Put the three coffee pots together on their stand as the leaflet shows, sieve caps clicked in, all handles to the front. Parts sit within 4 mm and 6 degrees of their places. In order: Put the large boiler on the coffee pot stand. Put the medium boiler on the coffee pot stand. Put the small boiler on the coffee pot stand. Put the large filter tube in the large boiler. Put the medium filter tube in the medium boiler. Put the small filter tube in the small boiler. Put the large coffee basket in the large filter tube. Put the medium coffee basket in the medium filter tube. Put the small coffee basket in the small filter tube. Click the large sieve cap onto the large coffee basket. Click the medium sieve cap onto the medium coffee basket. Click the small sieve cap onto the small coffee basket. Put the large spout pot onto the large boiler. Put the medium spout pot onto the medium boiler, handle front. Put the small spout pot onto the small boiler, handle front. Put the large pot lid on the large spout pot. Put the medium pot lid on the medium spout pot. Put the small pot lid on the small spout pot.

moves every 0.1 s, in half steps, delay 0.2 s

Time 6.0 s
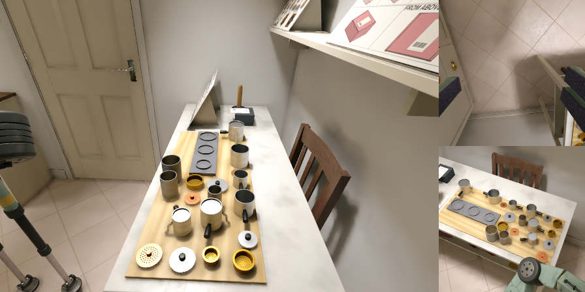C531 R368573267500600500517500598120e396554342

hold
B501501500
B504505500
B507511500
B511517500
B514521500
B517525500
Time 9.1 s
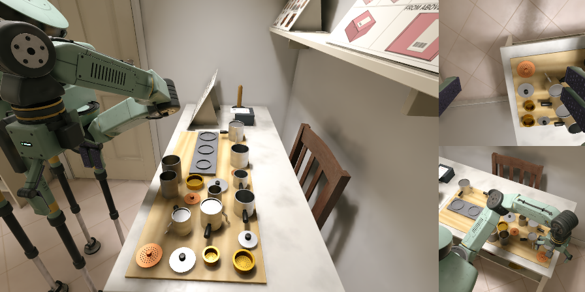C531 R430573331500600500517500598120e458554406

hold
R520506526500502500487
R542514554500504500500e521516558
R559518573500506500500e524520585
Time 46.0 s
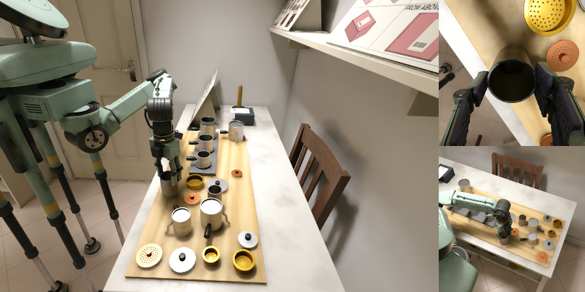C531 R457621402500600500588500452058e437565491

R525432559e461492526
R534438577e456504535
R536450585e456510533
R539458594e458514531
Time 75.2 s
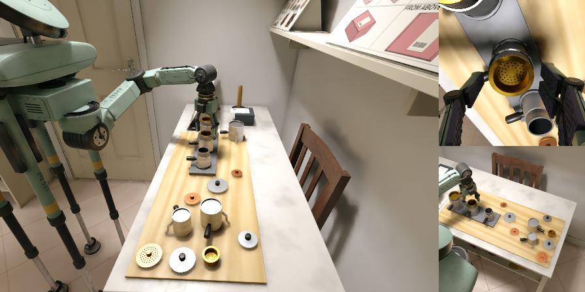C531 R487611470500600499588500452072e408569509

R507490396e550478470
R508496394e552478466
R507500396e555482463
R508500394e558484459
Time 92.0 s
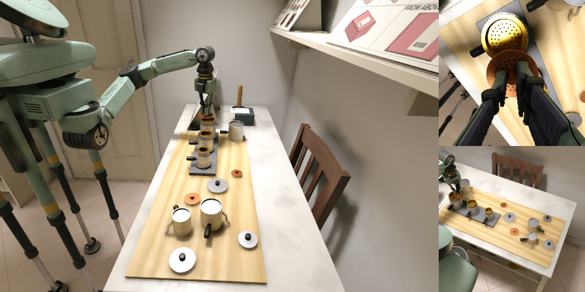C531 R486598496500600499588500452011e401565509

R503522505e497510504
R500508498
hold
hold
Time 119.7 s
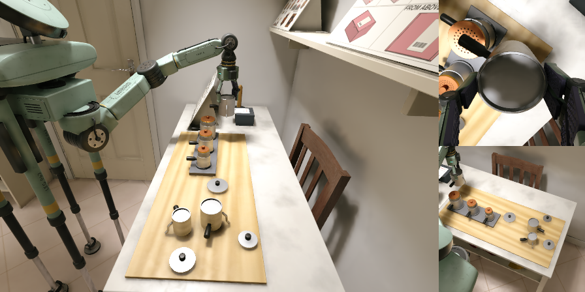C531 R508585507501600501586499552078e427558495

R420512491
R440538492
R468546495
R490538498
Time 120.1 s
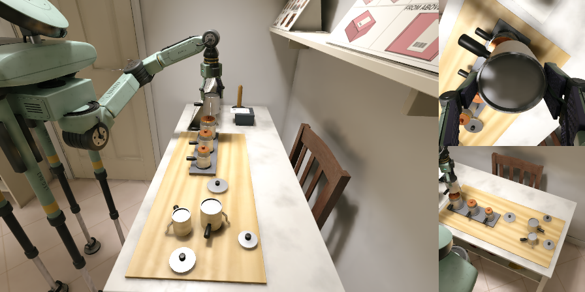C531 R491584504501600501586499552078e409560505

R500522500
hold
hold
hold
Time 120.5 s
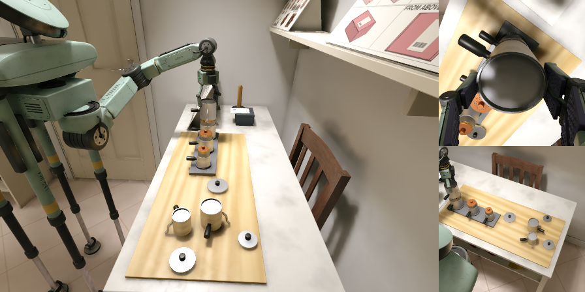C531 R488591504500600500586500552078e405564508

R500504500
R500508500
R500510500
R500510500e494500501
hold
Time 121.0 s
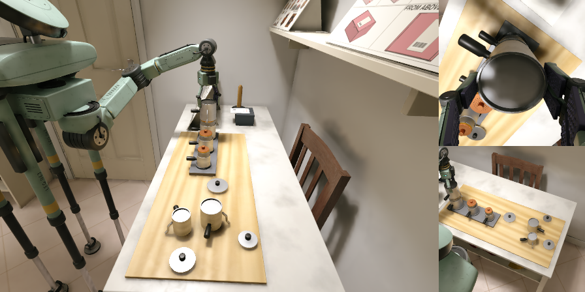C531 R488592504500600500586500552078e405565509

hold
hold
hold
R498502500
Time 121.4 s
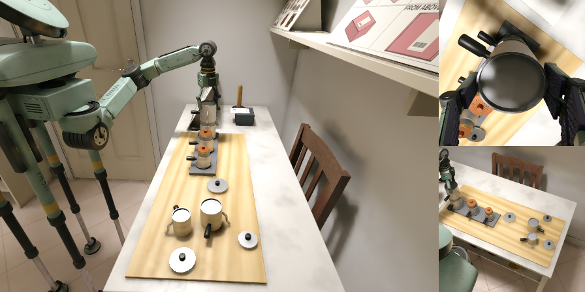C531 R488593504500600500586500552078e404565509

R498504500
hold
R500500500
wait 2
R500512500
R500522500
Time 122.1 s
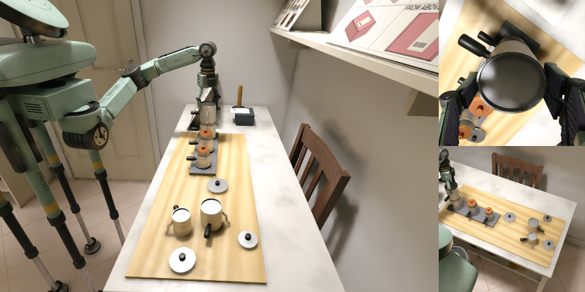C531 R488594504500600500586500552078e404565509

R500522502
R500514500500500500514
R500506500
R500502500
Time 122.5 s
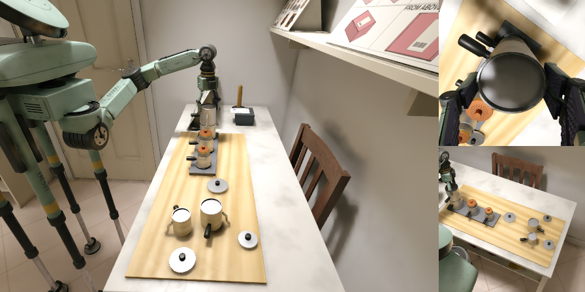C531 R488598504500600500586500552078e403568510

hold
hold
hold
hold
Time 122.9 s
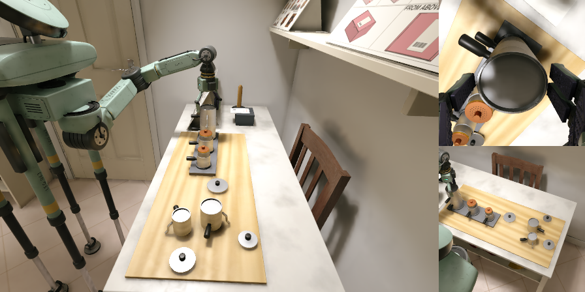C531 R488599504500600500586500552092e403568510

hold
R502470490
R502442476500500500503e511464484
R503440444500498500500e514460480
R504456417500496500500e517468481
R507474398500496500500e521476481
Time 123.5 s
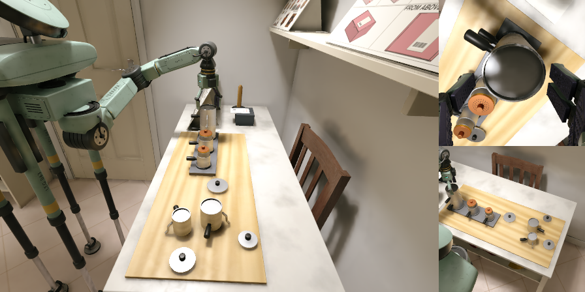C531 R488593501500600500586500552092e404565508

R508488392500494500500e527486484
R506500392e539498486
R506506393500496500500e537498486
R508512394498496500500e538492480
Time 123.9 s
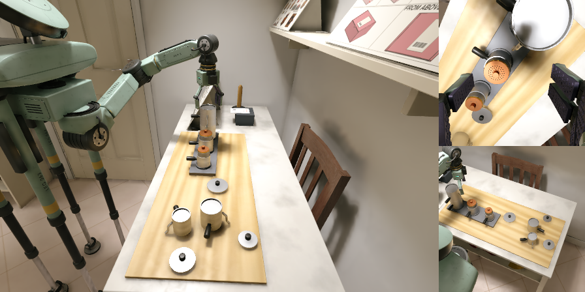C531 R489586481500600500584499555095e409559504

R508514392498494502500e539488476
R508516394498494502500e547494473
R506518392498496500500e553502472
R506520392498496500500
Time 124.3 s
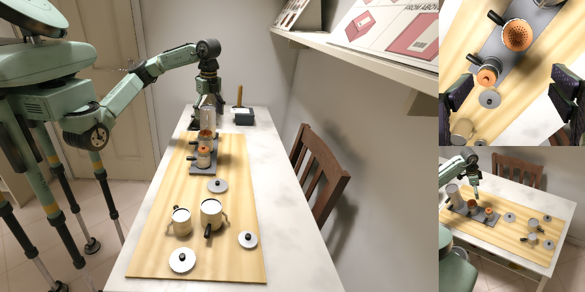C531 R491588458500600501582500558095e417558500

R508520394498496500500
R508520394500496500500e550488458
R508522394500494500500e549486451
R506522392
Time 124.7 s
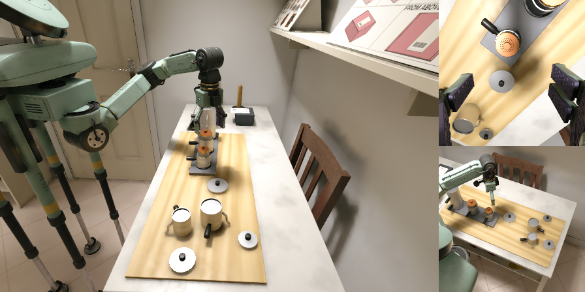C531 R492592434500600500580500560095e429557493

R507524396498496500500e565520450
R507524396498496498500e566522444
R508526394498494498500e557512437
R506526393e548500431
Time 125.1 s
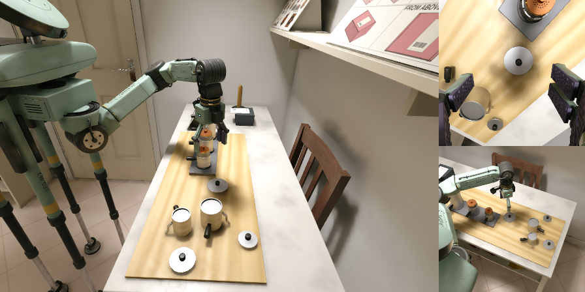C531 R493597411499600501577500563095e441557482

R505528397498496500500e546502429
R507534398498496500500e545506426
R506538404498496500500e539508427
R505540422498496500500
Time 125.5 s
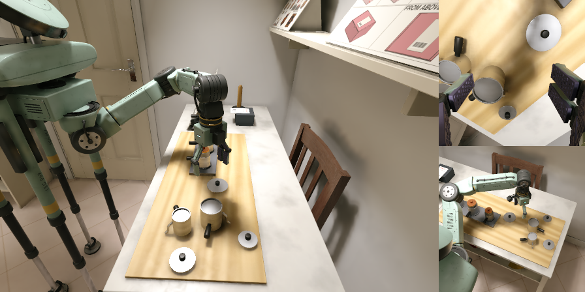C531 R495604385500600500575500566095e455559462

R504542442
R503528472
R501510492
hold
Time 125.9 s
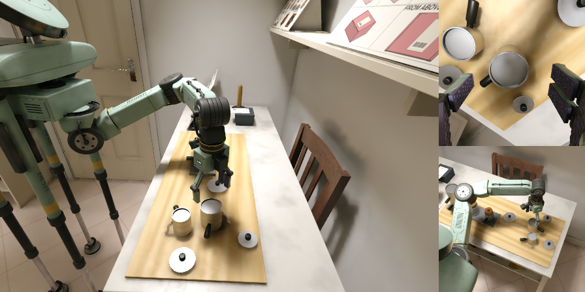C531 R496613370499600500573500568095e461562452

hold
R500528500500500498485
R500554500
R502558500e507522507
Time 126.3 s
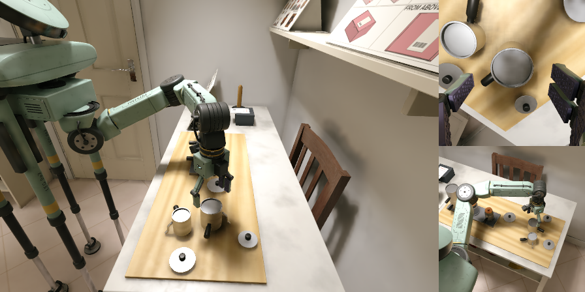C531 R496613370500600500573500568095e461562453

R502546502500498500485e503512505
R500528502
R500514500500500500500
hold
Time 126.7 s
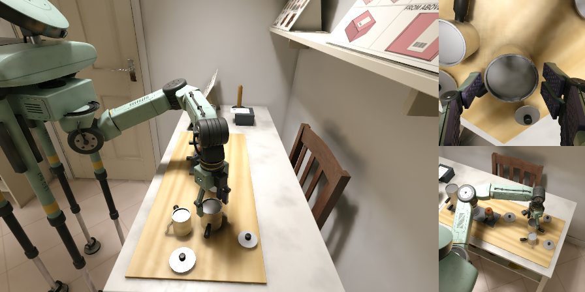C531 R496624370500600500573500568074e462566454

hold
R500500500500500500483
hold
hold
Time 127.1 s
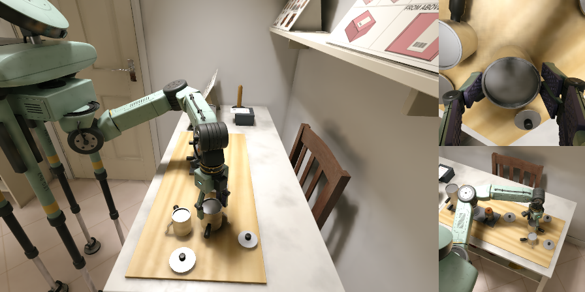C531 R496626370500600500573500568074e462567454

hold
hold
hold
hold
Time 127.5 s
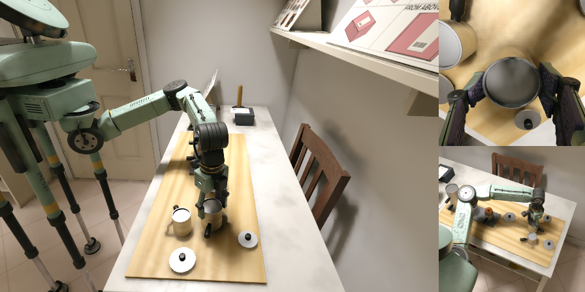C531 R496626370500600500573500568067e462567454

hold
R499472504500502500500
R498444512500504500500
R497424532500512500500
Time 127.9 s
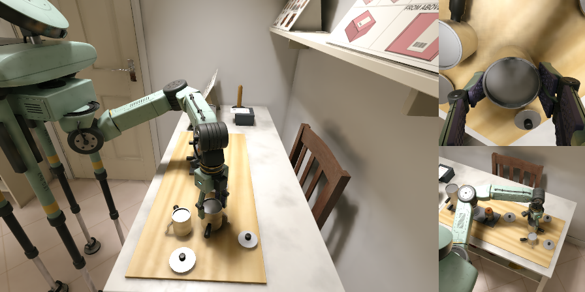C531 R496625370500600500573500568066e462566454

R495420552500522500500e474470536
R494428572500530500500e467474551
R492440582500534502500e466486559
R492454586500536502500e465498561
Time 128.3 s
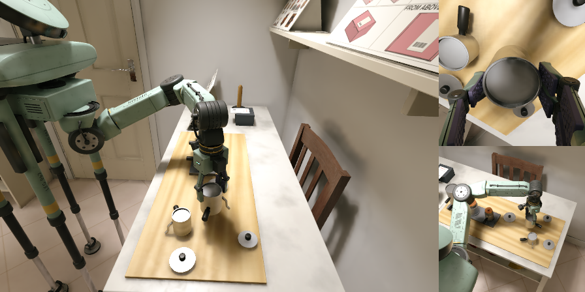C531 R495611376501600500579499561066e459562458

R491460588502536500500e465504561
R491466588502536500500e466508557
R493470590502538500500e464510557
R494476586502536502500e467516553
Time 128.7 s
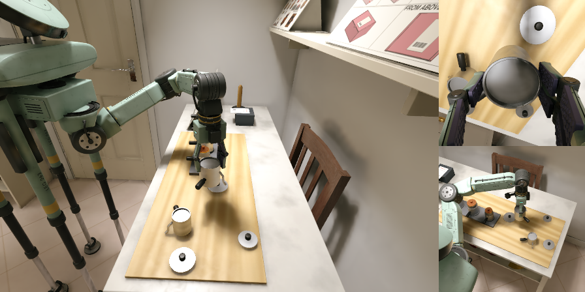C531 R494600395501600499592500539066e451560472

R493478588502536502500e465516551
R492480586500536500500e461512548
R491482588500536500500e447494548
R492482586502536500500e448492542
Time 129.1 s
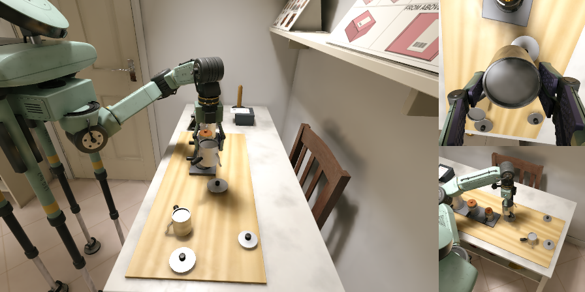C531 R492595414500600500599500512066e443563484

R491482588502536500500e445488539
R493486590500536500500e443490537
R491486588500536500500e450498532
R492488586502536500500e447490528
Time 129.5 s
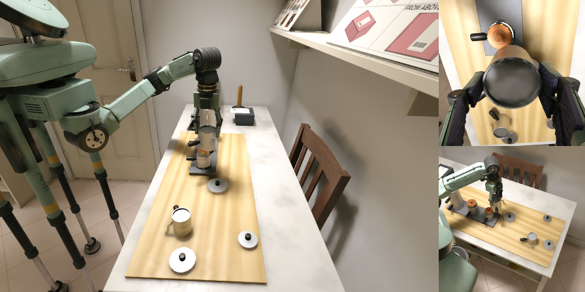C531 R490590435500600500598499482066e429562496

R492492584502536500500e453496525
R491496588500536500500e451498524
R494502586500536500500e452498522
R492514582502534500500e460510524
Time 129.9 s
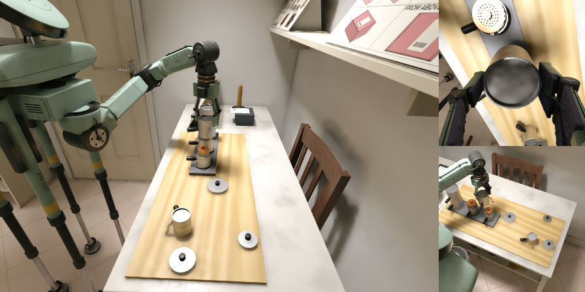C531 R488588454500600500590500456066e418562502

R492528570502530500500e462514522
R496538546500518500500e467504515
R499536518500508500500e481502507
R500522502e493502503
